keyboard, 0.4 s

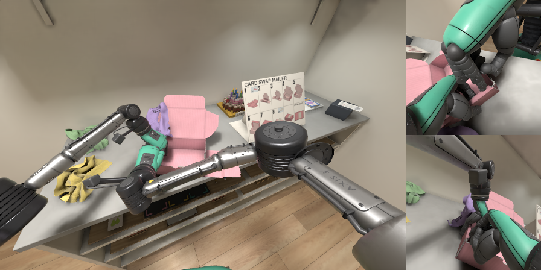R -198 408 323, -23 85 48, 7 -47 88, 0, tips 21 44 80, 17 51 125, 6 44 74, -10 40 66, -22 39 60. L -195 461 379, -24 97 3, -96 -24 11, 6, tips 14 -27 126, 19 -48 121, 5 -49 121, -11 -46 117, -21 -42 51. Base. Head -6 33. Camera 489, 1 66 75, 100 -1 0

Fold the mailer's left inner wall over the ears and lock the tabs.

L> x6 thumb 6 -29 -14 index 0 4 -5 middle 1 11 -10 ring -1 -2 -3
